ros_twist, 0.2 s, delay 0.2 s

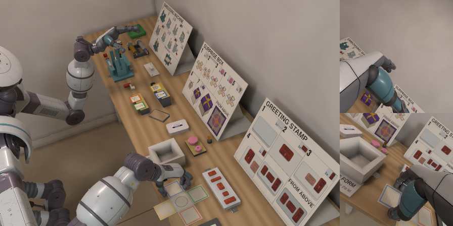R 663 -498 870, 1 0 -100, 100 6 1, 63, tips 21 16 153, 34 99 154, 9 100 154. L 750 170 1198, 65 -76 -5, -74 -61 -28, 119, tips 21 13 152, 30 -130 154, 6 -130 154. Camera 441 -1375 2011, 21 74 -64, 92 -38 -12

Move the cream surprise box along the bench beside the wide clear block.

right_twist: {linear: {x: 0.000, y: 0.000, z: 0.000}, angular: {x: 0.00, y: 0.00, z: 0.00}}
right_gripper: {position: 0.055}
right_thumb: {thumb_x: -0.001, thumb_y: 0.032, thumb_z: 0.000}
right_index: {index_x: 0.000, index_y: -0.026, index_z: 0.000}
right_middle: {middle_x: 0.000, middle_y: -0.023, middle_z: 0.000}
left_twist: {linear: {x: 0.000, y: 0.000, z: 0.000}, angular: {x: 0.00, y: 0.00, z: 0.00}}
left_gripper: {position: 0.119}
left_thumb: {thumb_x: 0.000, thumb_y: 0.000, thumb_z: 0.000}
left_index: {index_x: 0.000, index_y: 0.000, index_z: 0.000}
left_middle: {middle_x: 0.000, middle_y: 0.000, middle_z: 0.000}
